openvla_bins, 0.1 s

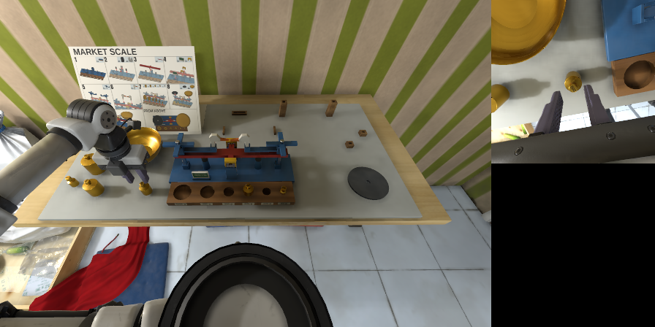R -310 43 598, 0 62 79, 100 0 1, 33. Base. Head 0 52. Camera 585, 0 -61 -79

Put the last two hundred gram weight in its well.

128 132 133 128 128 128 75 128 128 128 128 128
